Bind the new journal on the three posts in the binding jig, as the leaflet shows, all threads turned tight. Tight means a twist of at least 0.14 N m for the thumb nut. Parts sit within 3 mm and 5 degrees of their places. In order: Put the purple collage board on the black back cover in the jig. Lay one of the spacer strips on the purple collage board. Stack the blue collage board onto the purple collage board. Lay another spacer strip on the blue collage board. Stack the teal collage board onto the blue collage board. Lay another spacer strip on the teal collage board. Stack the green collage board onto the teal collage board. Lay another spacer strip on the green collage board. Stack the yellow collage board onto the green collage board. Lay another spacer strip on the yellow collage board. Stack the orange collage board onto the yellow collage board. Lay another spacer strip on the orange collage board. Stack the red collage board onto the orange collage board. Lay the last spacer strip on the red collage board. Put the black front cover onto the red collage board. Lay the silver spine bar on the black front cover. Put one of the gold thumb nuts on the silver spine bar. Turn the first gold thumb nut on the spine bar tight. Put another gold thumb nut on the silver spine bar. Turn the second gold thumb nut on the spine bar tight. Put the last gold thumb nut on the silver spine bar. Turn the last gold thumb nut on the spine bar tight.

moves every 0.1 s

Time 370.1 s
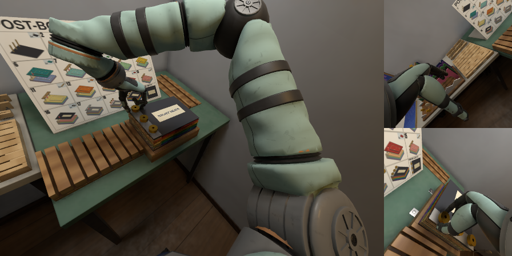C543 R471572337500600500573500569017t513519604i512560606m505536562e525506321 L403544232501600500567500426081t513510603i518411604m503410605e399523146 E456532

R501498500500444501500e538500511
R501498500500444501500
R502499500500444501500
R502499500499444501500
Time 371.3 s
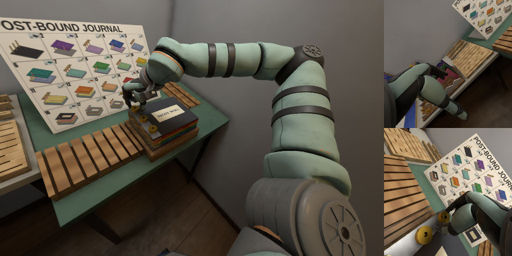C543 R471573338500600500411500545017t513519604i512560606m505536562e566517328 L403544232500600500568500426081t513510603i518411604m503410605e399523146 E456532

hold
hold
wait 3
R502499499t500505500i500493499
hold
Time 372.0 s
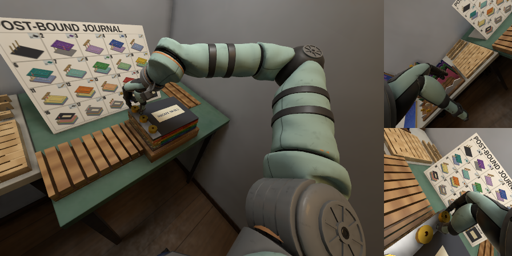C543 R471573337500600500411500546013t513521604i512557605m505536562e566517328 L403544232500600500567500426081t513510603i518411604m503410605e399523146 E456532

Ri500493500
Ri500499500
R501498499t500504499i501495499m500500499
Rt501508498i502490497m500500498
Rt501512497i502487496m500500497
R501498499500504500500t501511497
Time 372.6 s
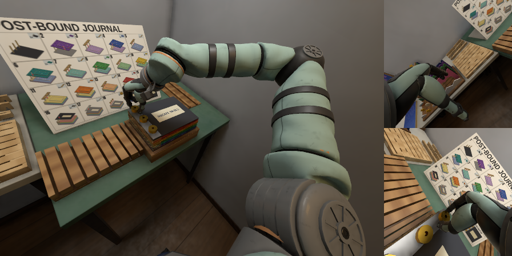C543 R471573337500600500411500546010t513523604i513555605m505537561e566517328 L403544232500600500567500426081t513510603i518411604m503410605e399523146 E456532

R501498499499524499500t501512497i502487496m500500497
R501499499499545499500e472485499
R501498499501554500500m500500497
R501498499501557500500
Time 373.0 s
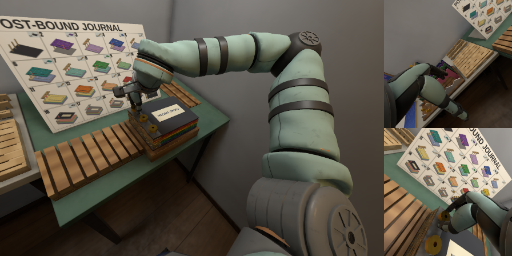C544 R472573337500600499449501586010t512523604i513555605m505537558e557511327 L403544232500600500567500426081t513510603i518411604m503410605e399523146 E456532

R500498499501558499500
R501498499501558499500m500500498
R501498499501557499500
R500498499501557499500
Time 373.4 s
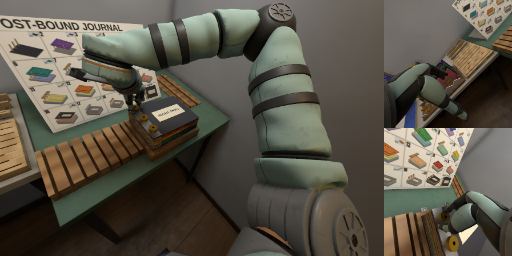C543 R472573337499600499533501595010t512523604i513554605m505537555e536506324 L403544232500600500568500426081t513510603i518411604m503410605e399523146 E456532

R501498499500557499500t503513497m500500498
R501498499500557499500
R501499499501557499500
R501499499501557499500m500501499
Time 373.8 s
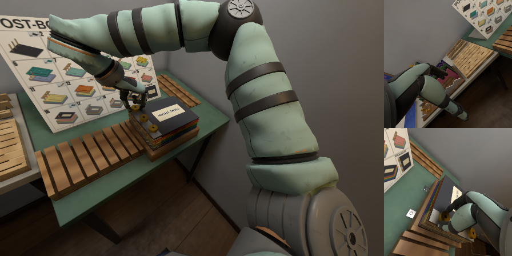C543 R472573337500600499593500536010t512523605i513554605m505537554e520508321 L403543232500600500567500426081t513510603i518411604m503410605e399523146 E456532

R501498500500557500500
R501499500500556500500
R501499500500556500500
R501499500500556500500
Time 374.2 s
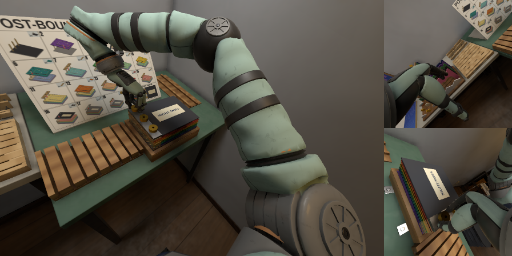C543 R471573337500600500588500452010t512523605i513555605m505538553e517516324 L403543232500600500567500426081t513510603i518411604m503410605e400523146 E456532

R502499500500556500500e519525518
R502499500500556500500
R502499500500557501500
R502499500500557501500
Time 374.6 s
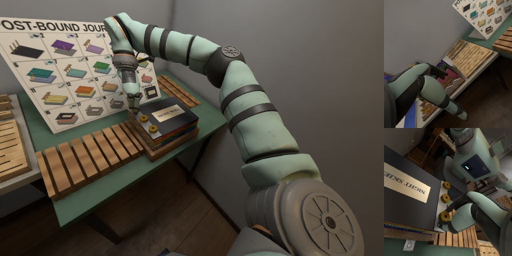C543 R471573337501600501522500402010t512523605i513555605m505538553e530528332 L403544232500600500567500426081t513510603i518411604m503410605e399523145 E456531

R502499500499557501500t504512496
R502499500500557501500
R502498500500557501500
R502498500500558502500
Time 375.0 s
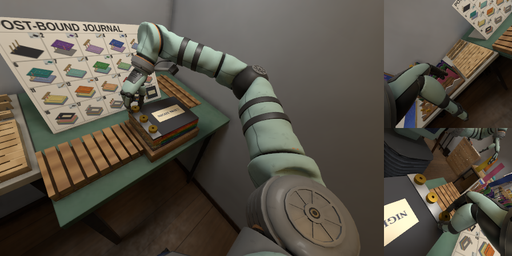C543 R471573337502600500440501420010t513524604i513555605m505538553e551534335 L403544232501600500567500426081t513510603i518411604m503410605e399523145 E456532

R502498499500558502500
R502498499500553502500
R502498498500532502500
R501497498
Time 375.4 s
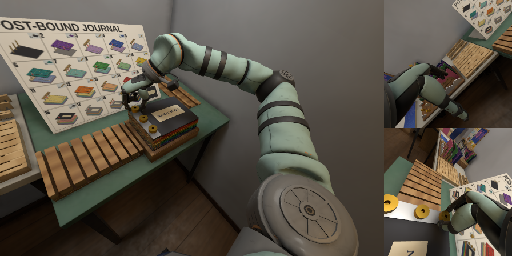C543 R471574338501600499402500480010t514524604i513556605m505538553e565532333 L403544232500600500567500426081t513510603i518411604m503410605e399523146 E456532

hold
R501498499501500501500
hold
hold
